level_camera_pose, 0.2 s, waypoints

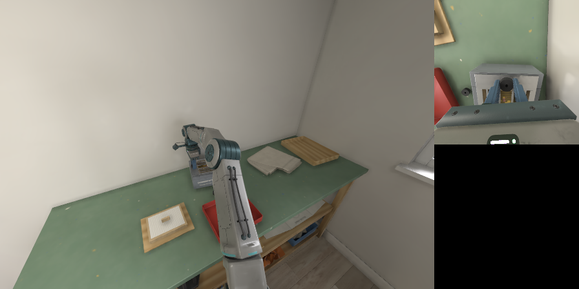R -140 560 723, 0 100 0, -40 0 92, 27. Base. Camera 1532, 0 50 87, 100 0 0
R465640431500600500460500592027 B500500500

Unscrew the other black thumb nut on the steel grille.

R465640431499600500402500519017
